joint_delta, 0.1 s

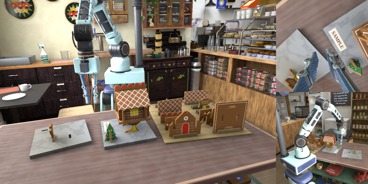R joints 35 32 32 100 -20 53 8, 521 -95 155, 1 0 -100, 6 100 0, 22. Torso joints 409. Base. Camera 1284 114 427, -95 0 -31, 1 100 -4

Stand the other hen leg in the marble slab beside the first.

R476440499580532475589500 B500500500
